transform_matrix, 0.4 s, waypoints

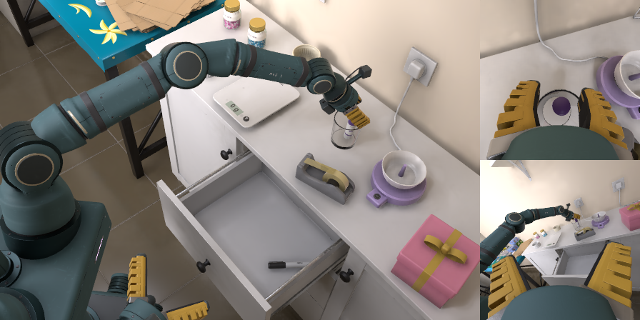R 405 -59 549, 41 91 -7, 86 -41 -32, 87. L 768 552 335, 64 17 -75, 26 -97 0, 52. Camera 538 -372 1310, -6 60 -80, 99 11 1
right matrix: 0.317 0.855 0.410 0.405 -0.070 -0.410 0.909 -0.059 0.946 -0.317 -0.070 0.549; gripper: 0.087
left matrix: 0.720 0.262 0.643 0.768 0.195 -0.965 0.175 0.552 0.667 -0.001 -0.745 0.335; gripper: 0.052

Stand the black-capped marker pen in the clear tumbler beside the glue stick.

left matrix: 0.764 0.261 0.591 0.699 0.191 -0.965 0.179 0.522 0.617 -0.024 -0.787 0.365; gripper: 0.051
